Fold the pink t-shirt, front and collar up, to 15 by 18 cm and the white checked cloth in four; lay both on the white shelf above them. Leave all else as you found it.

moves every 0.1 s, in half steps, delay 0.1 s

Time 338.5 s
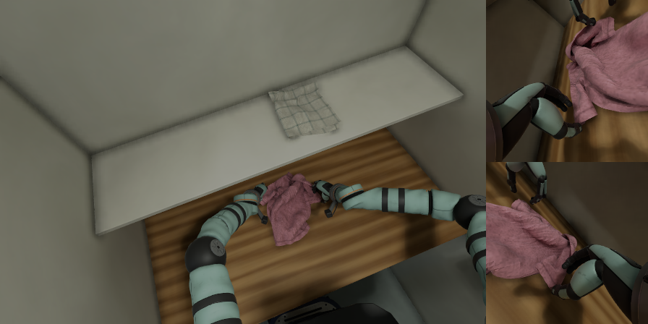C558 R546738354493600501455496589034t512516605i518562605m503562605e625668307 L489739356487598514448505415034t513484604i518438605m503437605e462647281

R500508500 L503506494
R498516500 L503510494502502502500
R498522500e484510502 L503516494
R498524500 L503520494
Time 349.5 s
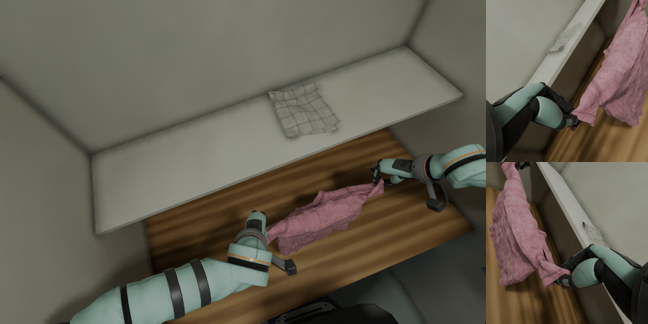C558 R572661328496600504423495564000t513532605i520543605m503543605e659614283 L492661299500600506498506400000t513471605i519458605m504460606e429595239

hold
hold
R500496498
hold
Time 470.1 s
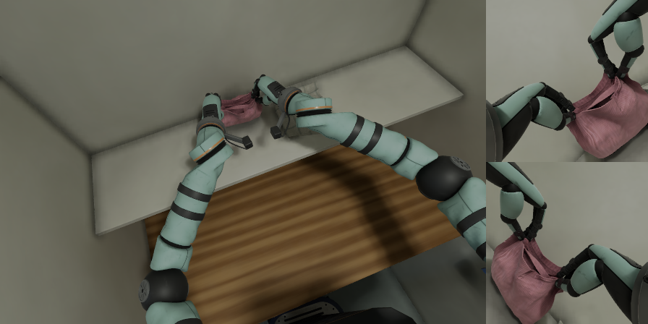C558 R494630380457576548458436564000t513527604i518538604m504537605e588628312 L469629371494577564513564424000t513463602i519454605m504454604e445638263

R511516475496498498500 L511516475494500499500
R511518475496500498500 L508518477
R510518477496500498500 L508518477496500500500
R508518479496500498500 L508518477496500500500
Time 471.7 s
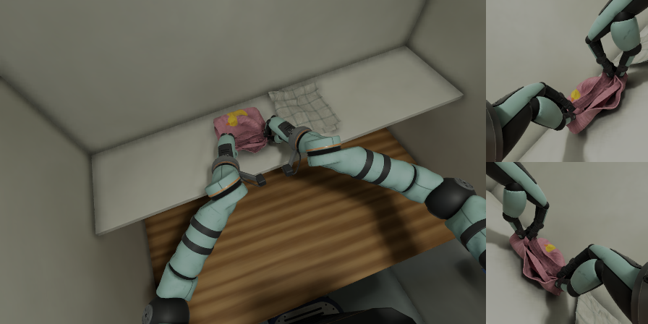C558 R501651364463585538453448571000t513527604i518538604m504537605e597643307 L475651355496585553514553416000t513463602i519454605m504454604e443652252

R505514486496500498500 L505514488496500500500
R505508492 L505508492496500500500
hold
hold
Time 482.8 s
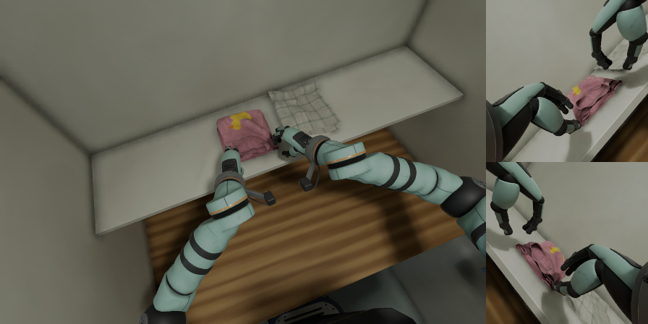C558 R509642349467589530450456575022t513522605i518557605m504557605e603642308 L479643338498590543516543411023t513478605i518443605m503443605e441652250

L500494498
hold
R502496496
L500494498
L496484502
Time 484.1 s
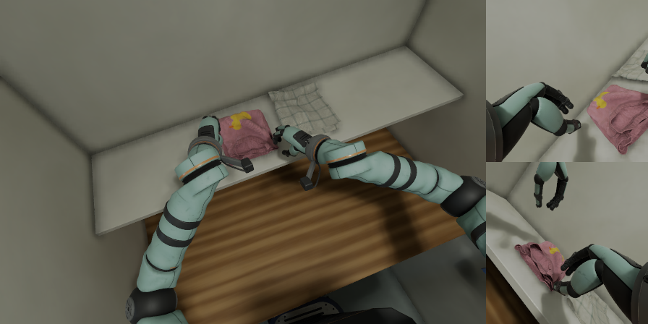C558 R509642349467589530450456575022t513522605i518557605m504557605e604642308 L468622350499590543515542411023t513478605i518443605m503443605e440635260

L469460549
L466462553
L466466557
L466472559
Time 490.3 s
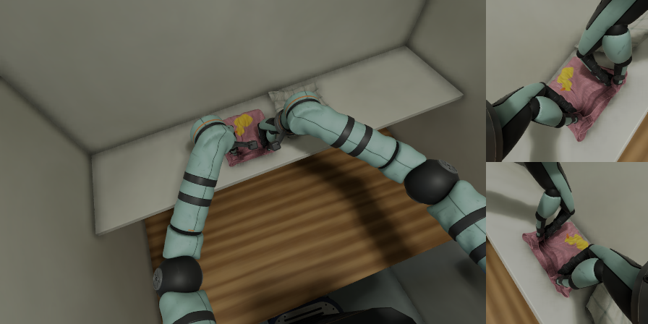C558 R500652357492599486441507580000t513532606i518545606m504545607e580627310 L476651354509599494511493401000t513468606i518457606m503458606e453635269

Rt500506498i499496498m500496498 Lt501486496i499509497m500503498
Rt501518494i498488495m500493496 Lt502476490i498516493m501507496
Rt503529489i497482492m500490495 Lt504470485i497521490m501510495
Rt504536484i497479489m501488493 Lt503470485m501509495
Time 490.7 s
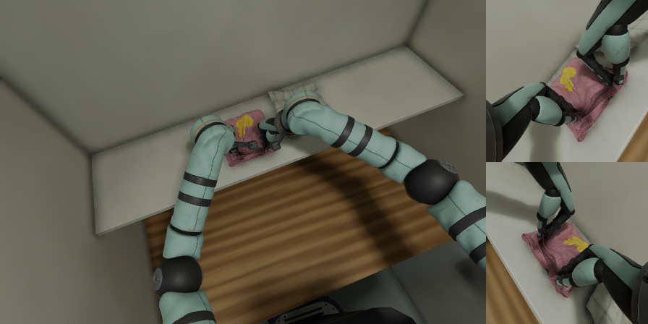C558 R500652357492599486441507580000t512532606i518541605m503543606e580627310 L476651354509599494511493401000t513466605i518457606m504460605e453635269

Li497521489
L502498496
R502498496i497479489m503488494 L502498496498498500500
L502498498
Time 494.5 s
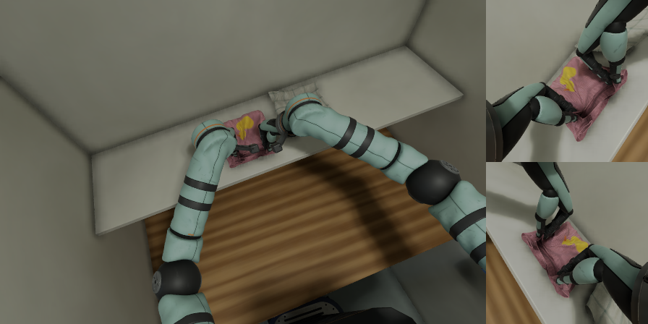C558 R500652356491599489440504580000t513533606i518542605m506543607e583628311 L477652352509600497512496401000t513466605i519457606m505463603e451638267

hold
hold
R503498494502500502500 L503498494502502500500t503472485i497521490
R503500492504500502500t502524490i498488494m498493495 L503498492t502481491i498513494m499500499
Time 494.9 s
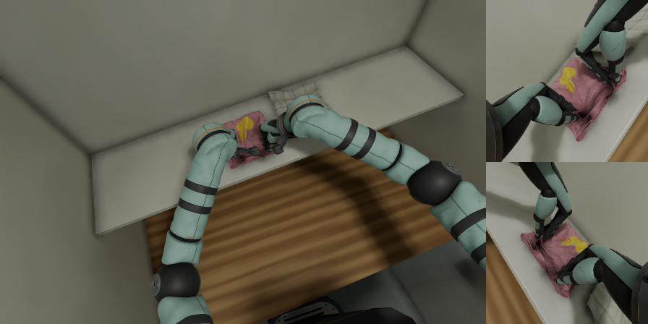C558 R500652356491599489440504580000t513533606i518542605m506543607e583629311 L477652352509600498512497401000t513465605i519457606m505463603e451638266

R505500492504500502500t501504497i499503499m499506498 L503498490504500502500t501499497i499498498m499488501
R505500490t500490499i500514501m499512500 L503500490t501513500i501487500m500479504e493502493
R505500490502500502500t500487498i499516499m500514499 L503500490504500500500t501516501i502489499m499481503
R505498492504500502500t500486499i499513500 L503500492t500515501i502488499m500485501
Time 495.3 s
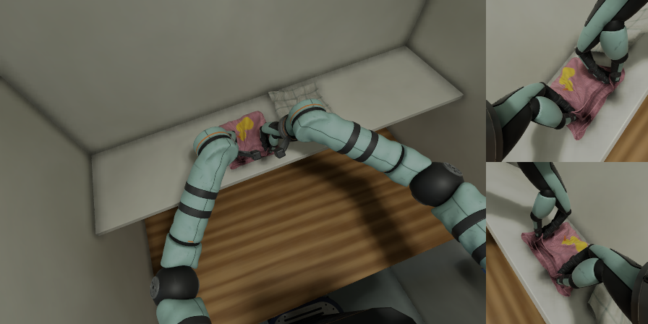C558 R501653355489599491440501580008t513530605i518550606m504551606e585631310 L477652351508600501511500401009t513470604i517450605m504449606e449639265

R503500492504500502500t500493500i499505500m499504500 L503500492502500500500t500506500i501494500m500496499
R503500492504500502500t500498500i500501500e510502501 L503500492504500500500i500498500
R505500492i500499500 L503500492t500499500m500501500
R505498492502500502500 L505498490504500500500
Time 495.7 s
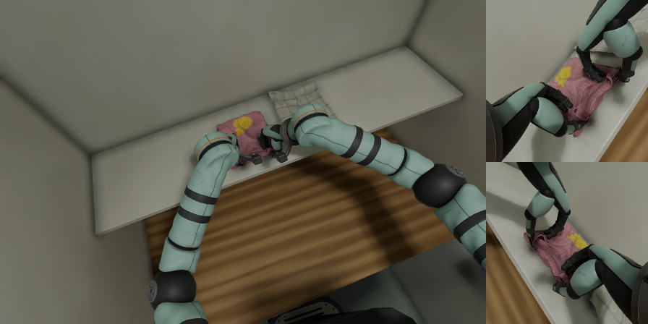C558 R501654354487599494440497580025t513520604i518558605m503558606e588631311 L478653349508600503511502401026t513480605i518442605m504441605e448641263

hold
hold
L500498498
hold
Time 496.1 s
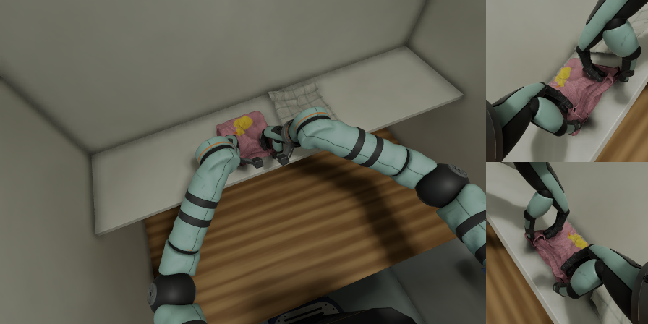C558 R502654353487599495440496580025t513521604i518558605m503558606e588632311 L478653349508600505511504401024t513479605i518442605m504442605e448642263

hold
R502492496 L502492496
R502486496 L502484496
R504476496 L500476498
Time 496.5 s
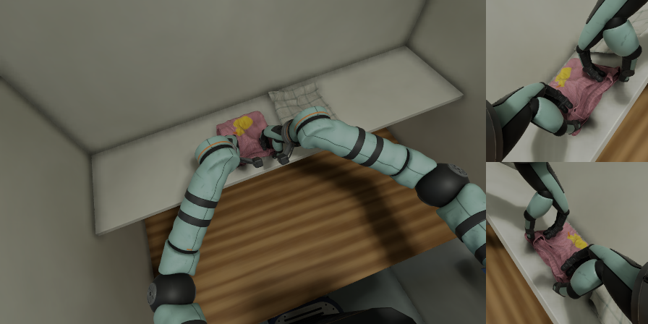C558 R502653353487599495440496580025t513521604i518558605m503558606e588631311 L478652349508600504511504401024t513479605i518442605m504442605e448641263

R504466498 L498470498
R504466500 L498466496498500500500
R508468501498502500500 L496468496
R510470505496502498500 L492472499496500500500
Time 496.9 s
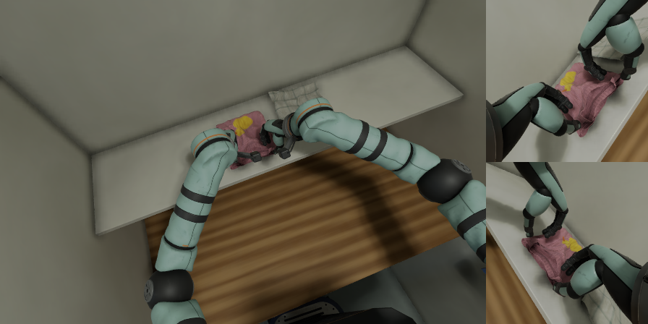C558 R502646353487599494441497581024t513521604i518558605m503558606e588628312 L477646349508600503511502401024t513479605i518442605m504442605e447637265

R511472509496500496500 L488472499494500499500
R515472514496500498500 L484474500494500499500
R518474518496500498500 L480474502496502500500
R520476520496500498500 L476478501496500500500
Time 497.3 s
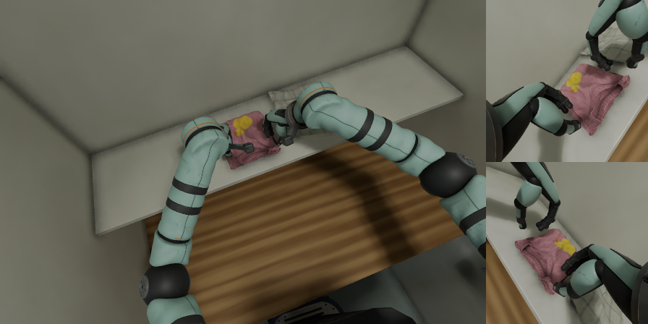C558 R505641357489599491441501581024t513521604i518558605m503558606e587623313 L473641349509600499511498401024t513479605i518442605m504442605e447632266

R522478522496500498500 L472478501494500499500
R523480527496500496500 L470480501494500499500
R525482529496500496500 L470482503496500500500
R522488524496500498500 L474488501496500500500
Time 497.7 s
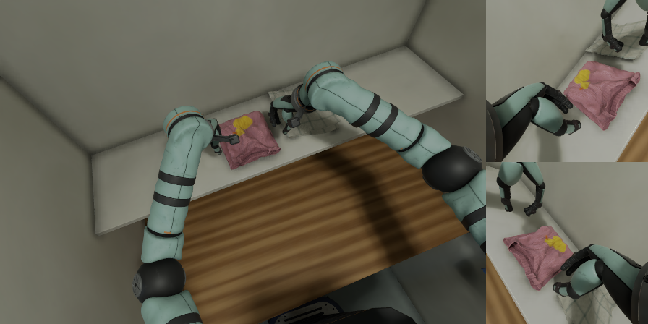C558 R510637363492599487441505580024t513521604i518558605m503558606e587618314 L466637350510599495511494401024t513479605i517442605m504442605e446628267

R516492516 L480492500
R511494507 L490494499
R506496501500500500500
hold
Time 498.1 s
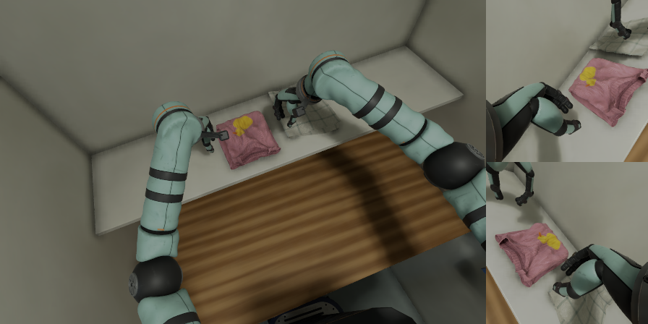C558 R512636366492599486441507580024t513521604i518558605m503558606e587617314 L463636351510599494511493401024t513479605i517442605m504442605e445627267

L502496496
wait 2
Lt501500500i500499500
Lt515495500i501488501m500495502
Lt535478492i502468497m499480504
Lt541461479i504450485m500456498
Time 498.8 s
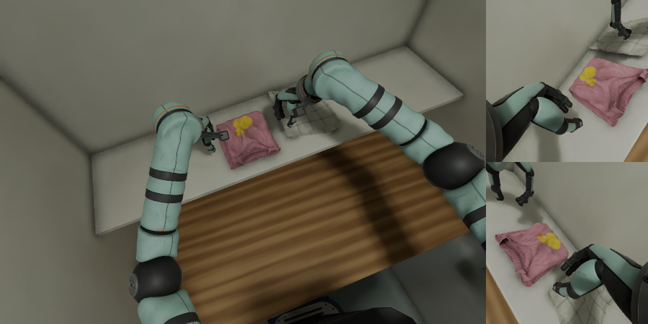C558 R512636366492599486441507580024t513521604i518558605m503558606e587617314 L463636350510599494511493401029t529473604i518428606m504435608e445627267

Lt527451466i504455480m500445486
Lt501453464i503472482m501453478
Lt490469475i501487488
Lt493486488i500494493
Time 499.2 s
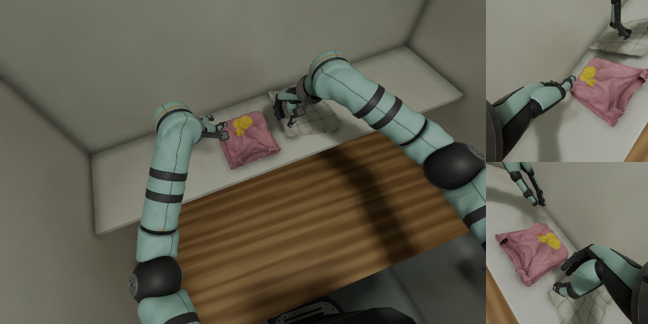C558 R512636366492599486441507580024t513521604i518558605m503558606e587617314 L463636350510599494511493401026t553418565i522383585m504376590e445627267

Lt496495497m500496495
Ri500501500 Lt496498500i500498498
Rt514506500i501512501m500505501 Lt496499501
Rt535523492i502532497m500521504 Lt497499500
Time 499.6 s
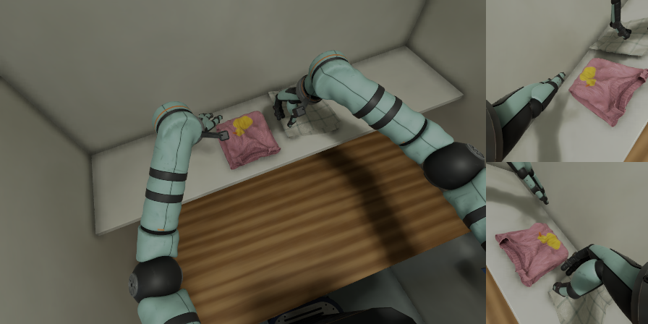C558 R512636366492599486441507580026t516522605i518561606m503559606e587617314 L463636350510599494511493401025t548413563i522379581m504372586e445627267

Rt542539479i503547487m500546497
Rt528549467i503543481m501556485
Rt501547464i503529482m501543481
Rt490531476i502515488
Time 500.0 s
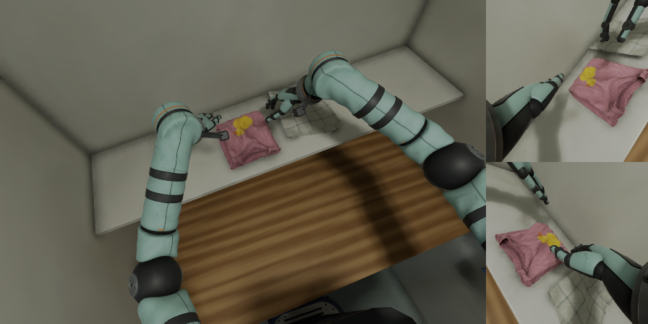C558 R512636366492599486441507580030t560572573i521612590m503617597e587617314 L463636350510599494511493401025t546413562i522379581m504372586e445627267

Rt488515489i501508492m500509492
Rt494504498m500507493
R500496498t496502500m500505495 L502496498
R496496500504498500500 L504496500504502500500
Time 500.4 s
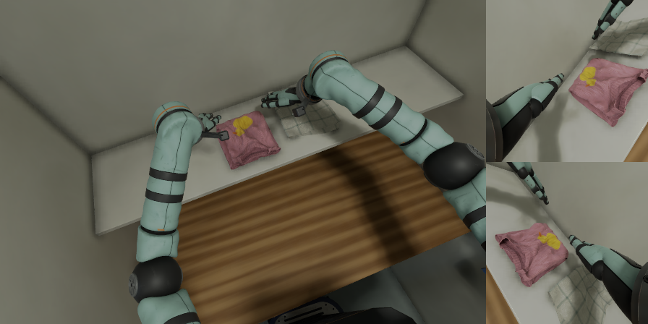C558 R512636366492599486441507580025t548587563i522620582m504628586e587617314 L463636351510599494511493401025t546413562i522379581m504372586e445627267

R492498501508496503500 L508498505508506503500
R487502505512492505500 L513502509512508503500
R483506506516490506500t501500500 L515506514516510504500
R481512506517490508500 L515512514518512504500
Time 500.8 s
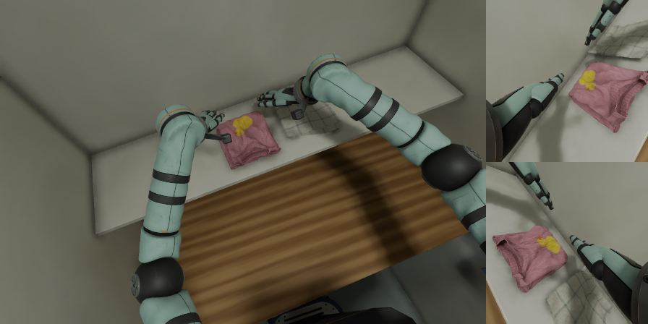C558 R509637368490599494436498577025t547587563i522620582m504629586e586619313 L465637353507600502505502400025t546413562i522379581m504372586e446629267

R481516506517490508500 L515516512518512504500
R485520507517490508500 L513520509518512504500
R487522505519488508500t499501500 L511522509518514504500
R488524503517488508500 L511526509518514504500
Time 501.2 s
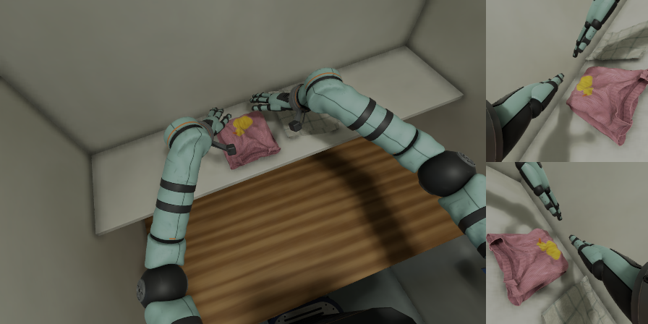C558 R505642370484599507431484570025t548587563i522620582m504629586e587625312 L468642357505599515495515401025t546413562i522379581m504372585e446636264

R490526503517490508500 L509528507518512502500
R492530501517490506500 L508528505518512502500
R494532501516490506500 L506532505518512504500
R496536502511492509500 L506538505514508501500
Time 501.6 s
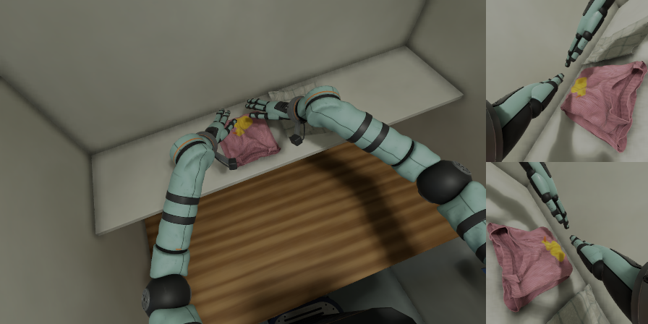C558 R502649372479596518426472562025t547587562i522620582m504629586e589632311 L469649359505596528485528405025t546413562i522379581m504372585e446643260

R496540500509494509500 L504540502510506499500
R498532498506494505500 L502532500508506499500
R500520498502496504500 L502520500
L502508498
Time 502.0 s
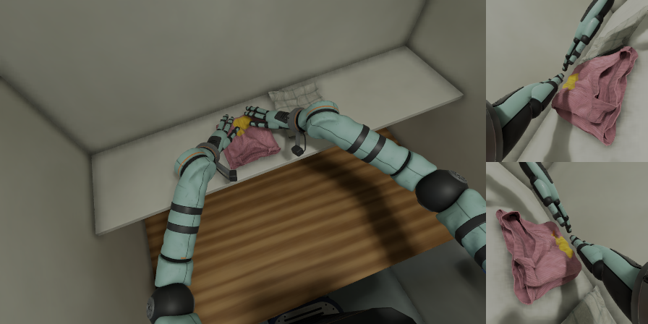C558 R501657372473594521425466557025t547587562i522620582m504629586e590637309 L470657360506594533481534408025t546413562i522379581m504372585e446648257

R502500496
hold
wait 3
R502498498 L500498498
R502500498 L502500498
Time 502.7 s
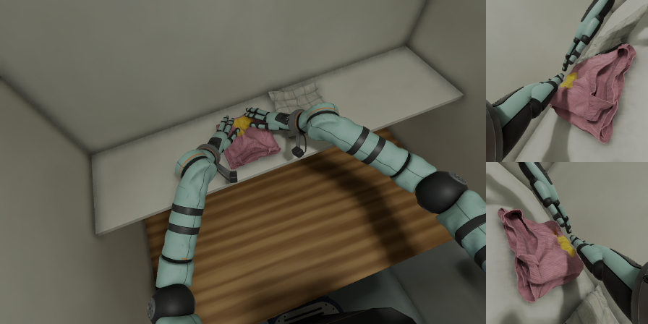C558 R501657372473594521425466557025t547587562i522620582m504629586e590637309 L470657360506594533481534408025t546413562i522379581m504372585e446648257

R500504498 L502504498
R500506498 L502506498
R502508498 L502506498
R502508498502500500500 L500506498502500498500
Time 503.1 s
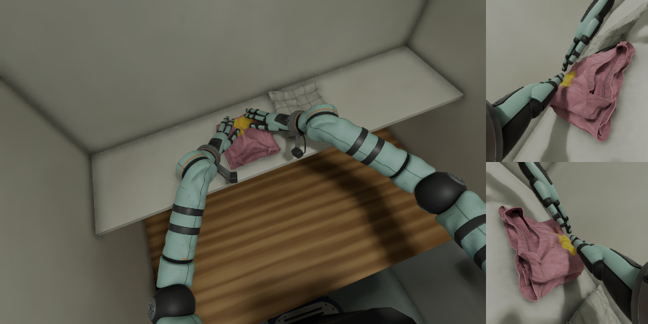C558 R501659372473594520425466557025t547587562i522620582m504629586e590638309 L470659361506594533481534408025t546413562i522379581m504372585e447649257

R502506498 L500508498
R500506498 L502508498
R500508498 L502506500
R502508500 L500506500
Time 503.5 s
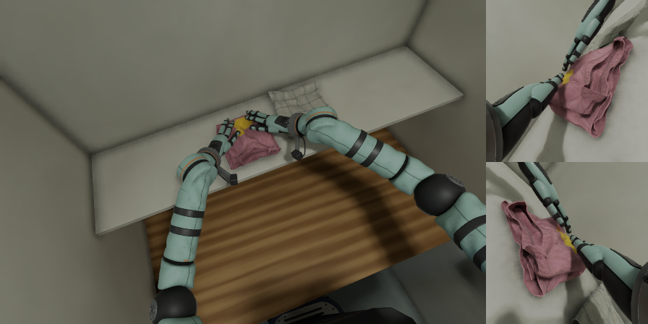C558 R501661373473594521425465557025t547587562i522620582m504629586e589639308 L470661361507594534482535408025t546413562i522379581m504372585e447650256

R502508500 L500508500
R500508500 L502508500
R500508500 L502506500
R500506500 L500506500
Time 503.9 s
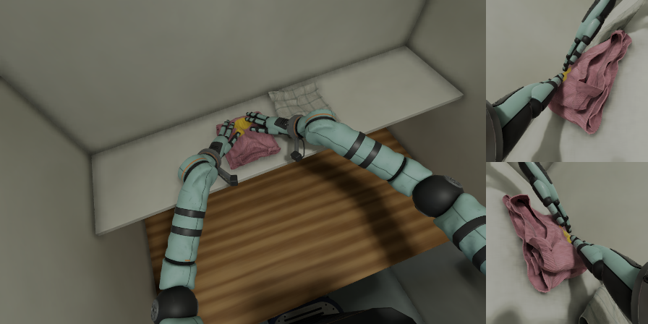C558 R501664373473594521425465557025t547587562i522620582m504629586e589640308 L469664362507594534482535408025t546413562i522379581m504372585e448651256

R500506500 L500508500
R500506500 L502508502
R502504500 L502504502
R502502500 L500500500
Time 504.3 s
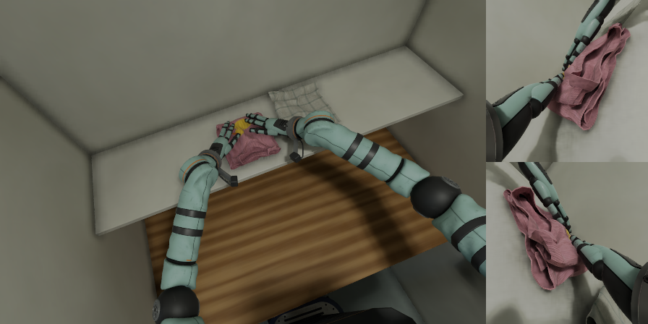C558 R500666374473594521425465557025t547587562i522620582m504629586e588640307 L469666362507594534482535408025t546413562i522379581m504372585e448651256

R502500498 L500500498
hold
hold
hold
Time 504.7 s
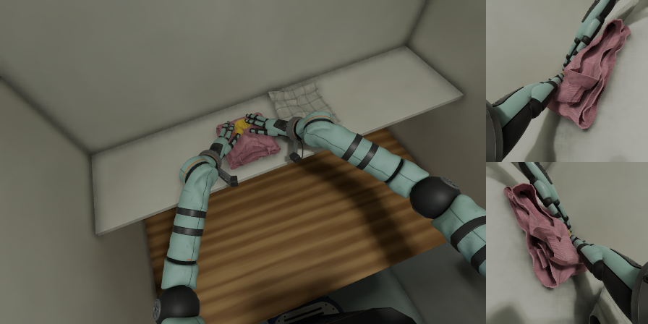C558 R500667374473594521425465557025t547587562i523621581m504629586e588640307 L469666362507594534482535408025t546413562i522379581m504371585e448651256

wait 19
R502498498
L502498498
R500500498 L502500498
R500504500 L502502500
R502504500 L502504500
R502502498 L502502500500502502500
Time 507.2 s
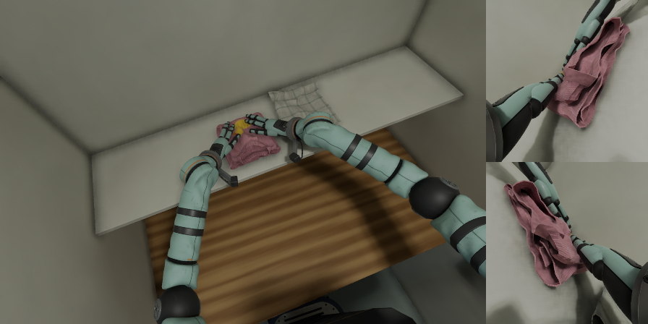C558 R500667375473594521425465557025t547587562i523621581m504629585e587640307 L469667363507594534482535408025t546413562i522379581m504371585e449651257

R502500498498500498500
Lm500500501
Rm500499501
Lm500501502
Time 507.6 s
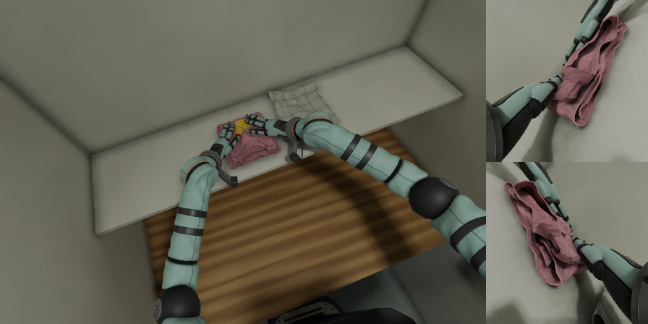C558 R500668375473594521425466557025t547587562i523621581m504630585e587640307 L469668363507594534481535408026t546413562i522379581m504370585e449651257

Rm500498502 Li501501501
R500500498500500500500
hold
R502498498
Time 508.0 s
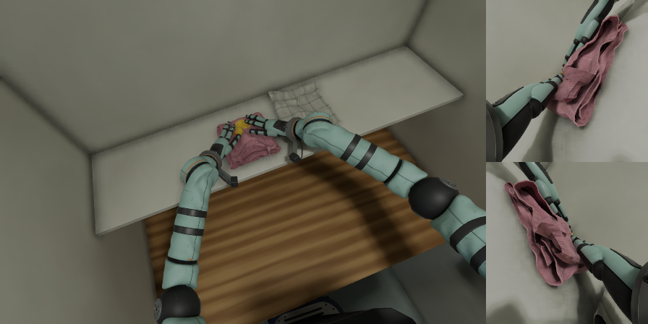C558 R500668375473594521425466557025t547587562i523621581m504629585e587640307 L469668363507594534481535408025t546413562i523380581m504371586e449651257

hold
Lm500501500
hold
R502496498m499499502 L502496498498500500500m500501501
R502490498 L500490498
R500480496 L500480498
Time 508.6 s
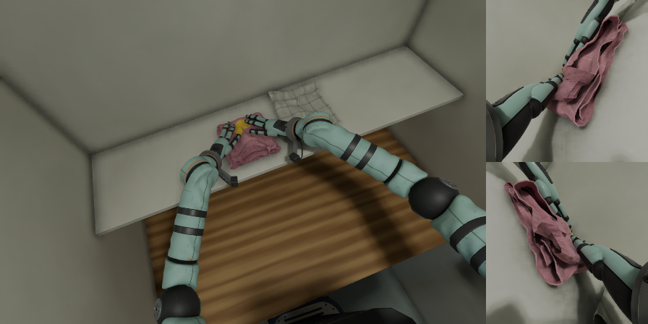C558 R500668375473594521425466557025t547587562i523621581m504629585e587640307 L469667363507594533481534408025t546413562i523380581m504371585e448651257

R500468496 L502468500
R502458498m501500500 L502460498500498500500m500500499
R502458498498502500500m501501499 L500462496498496500500
R504462496496504498500 L500464496494496499500i499500500m500499499
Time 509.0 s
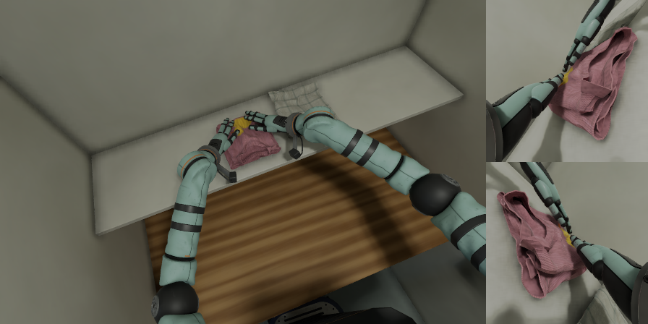C558 R500660375473594520426467558025t547587562i522621581m504629586e587637309 L469660363506594533482533407024t546413562i523380582m504372586e448648258

R507466495494508495500m500501499 L499466494492494499500
R511470493490510495500 L495468491490490499500
R515472493488510495500 L493470487488488499500
R519472492490510495500 L492474483488490499500
